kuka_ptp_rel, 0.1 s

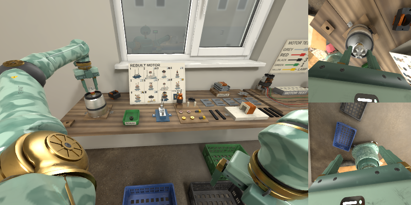R joints 127 11 -100 111 -101 93 -111, 411 13 122, 1 0 -100, 0 -100 0, 110. L joints 47 105 -32 55 141 -121 92, 300 759 176, -2 0 -100, 100 3 -2, 44. Torso joints 181. Base. Head 50 32. Camera 198 69 454, 54 65 -53, 77 -64 0

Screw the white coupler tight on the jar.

R: PTP_REL {A1 -0.02, A2 -0.02, A3 -0.03, A4 -0.08, A5 0.01, A6 0.00, A7 -0.06}
L: PTP_REL {A1 -3.00, A2 1.17, A3 -0.32, A4 -0.43, A5 1.87, A6 2.52, A7 9.88}
